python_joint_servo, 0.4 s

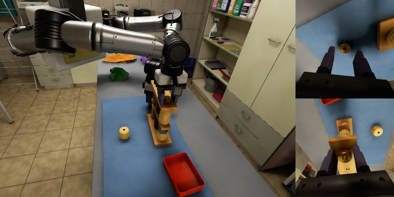R joints 108 4 -114 56 -62 83 83, 648 -21 230, 0 0 -100, -60 -80 0, 39. L joints 104 31 -124 113 92 -60 98, 461 135 60, 0 -1 -100, 36 -93 1, 45. Torso joints 409. Camera 878 -426 553, -50 64 -58, 76 65 5
right.servo_j([1.883, 0.077, -1.983, 0.972, -1.090, 1.443, 1.444])
right.gripper.move(0.039)
left.servo_j([1.819, 0.544, -2.173, 1.964, 1.600, -1.052, 1.710])
left.gripper.move(0.045)
torso.move(0.409)

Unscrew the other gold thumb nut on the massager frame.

right.servo_j([1.919, 0.061, -2.067, 0.977, -1.012, 1.401, 2.030])
right.gripper.move(0.000)
left.servo_j([1.818, 0.543, -2.173, 1.963, 1.599, -1.051, 1.711])
